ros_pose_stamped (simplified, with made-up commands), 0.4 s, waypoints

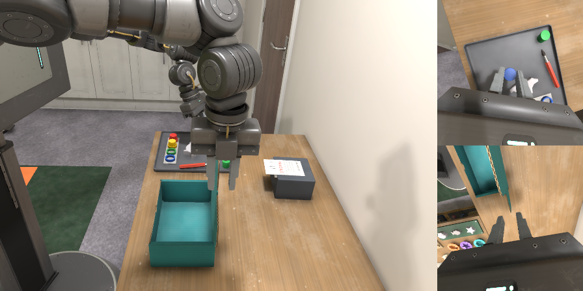R 658 -148 276, 0 0 -100, 96 27 0, 26. L 495 375 76, 43 -9 -90, -21 -98 0, 24. Base. Camera 738 -607 644, -16 83 -53, 97 22 5
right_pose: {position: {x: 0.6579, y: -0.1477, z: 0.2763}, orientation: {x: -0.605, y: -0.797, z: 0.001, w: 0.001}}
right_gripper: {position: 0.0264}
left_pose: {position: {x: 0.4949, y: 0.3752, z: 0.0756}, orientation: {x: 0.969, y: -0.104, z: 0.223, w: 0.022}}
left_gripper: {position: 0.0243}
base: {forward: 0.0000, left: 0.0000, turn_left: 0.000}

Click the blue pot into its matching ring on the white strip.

right_pose: {position: {x: 0.6581, y: -0.1474, z: 0.2762}, orientation: {x: -0.605, y: -0.797, z: 0.001, w: 0.001}}
left_pose: {position: {x: 0.4255, y: 0.3017, z: 0.0759}, orientation: {x: 0.946, y: -0.233, z: 0.217, w: 0.052}}
left_gripper: {position: 0.0000}
